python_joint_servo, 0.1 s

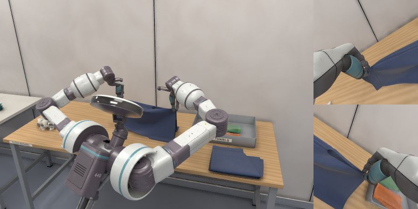R joints 139 16 -84 87 73 -75 49, 825 162 1009, -1 0 -100, 91 41 -1, 0, tips 22 50 152, 30 70 155, 6 68 153. L joints -24 95 87 113 73 -88 49, 658 543 1046, 1 -1 -100, -91 -42 0, 0, tips 22 -46 154, 31 -67 156, 6 -66 155. Torso joints 252. Base. Camera -570 -907 1799, 69 61 -40, 66 -75 -2
right.servo_j([2.418, 0.277, -1.462, 1.520, 1.273, -1.311, 0.862])
right.gripper.move(0.000)
right.move_thumb(0.022, 0.050, 0.152)
right.move_index(0.030, 0.070, 0.155)
right.move_middle(0.006, 0.068, 0.153)
left.servo_j([-0.426, 1.652, 1.525, 1.966, 1.279, -1.543, 0.856])
left.gripper.move(0.000)
left.move_thumb(0.022, -0.046, 0.154)
left.move_index(0.031, -0.067, 0.156)
left.move_middle(0.006, -0.066, 0.155)
torso.move(0.252)
base.move(0.000, 0.000, 0.000)

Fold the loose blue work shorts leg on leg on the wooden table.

right.servo_j([2.434, 0.269, -1.444, 1.496, 1.292, -1.331, 0.842])
right.move_thumb(0.023, 0.062, 0.148)
right.move_index(0.029, 0.059, 0.150)
right.move_middle(0.006, 0.067, 0.153)
left.servo_j([-0.396, 1.674, 1.535, 1.941, 1.297, -1.578, 0.842])
left.move_thumb(0.023, -0.067, 0.147)
left.move_index(0.029, -0.052, 0.150)
left.move_middle(0.006, -0.060, 0.152)
torso.move(0.254)
